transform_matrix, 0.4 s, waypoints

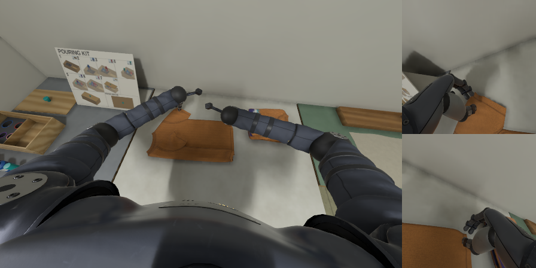R 557 -80 44, 6 0 -100, 93 -37 6, 13, tips 15 33 124, 24 61 125, 6 61 125, -10 40 65, -21 39 59. L 614 212 43, 0 6 -100, -87 -49 -3, 17, tips 15 -31 124, 23 -63 125, 6 -63 125, -10 -41 65, -21 -39 59. Base. Head 8 60. Camera 116 9 638, 49 7 -87, 14 -99 0
right matrix: 0.369 0.927 0.061 0.557 0.929 -0.370 0.002 -0.080 0.024 0.056 -0.998 0.044; gripper: 0.013; thumb: 0.015 0.033 0.124; index: 0.024 0.061 0.125; middle: 0.006 0.061 0.125; ring: -0.010 0.040 0.065; little: -0.021 0.039 0.059
left matrix: 0.491 -0.871 -0.004 0.614 -0.869 -0.490 0.061 0.212 -0.055 -0.026 -0.998 0.043; gripper: 0.017; thumb: 0.015 -0.031 0.124; index: 0.023 -0.063 0.125; middle: 0.006 -0.063 0.125; ring: -0.010 -0.041 0.065; little: -0.021 -0.039 0.059
base: 0.000 0.000 0.000
head: 0.141 1.049

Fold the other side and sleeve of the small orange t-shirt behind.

right matrix: 0.122 0.992 0.043 0.561 0.992 -0.123 0.010 -0.075 0.015 0.041 -0.999 0.050; gripper: 0.024; thumb: 0.015 0.027 0.124; index: 0.023 0.066 0.125; middle: 0.006 0.066 0.125; ring: -0.010 0.040 0.066; little: -0.021 0.039 0.058
left matrix: 0.636 -0.769 -0.065 0.615 -0.763 -0.639 0.097 0.206 -0.116 -0.012 -0.993 0.044; gripper: 0.032; thumb: 0.015 -0.023 0.124; index: 0.023 -0.070 0.125; middle: 0.006 -0.070 0.125; ring: -0.010 -0.040 0.065
head: 0.143 1.047
